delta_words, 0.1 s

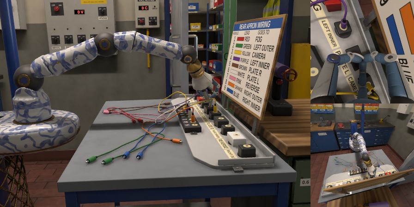R 243 279 1271, 46 81 36, 68 -6 -73, 2, tips 0 -10 133, 10 5 133, -5 4 131. Base. Camera 1203, -1 22 97, 100 3 0

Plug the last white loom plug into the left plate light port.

R down 14 away 4 tipleft 1 close 2t500504498i492496496m502498499 B500500500
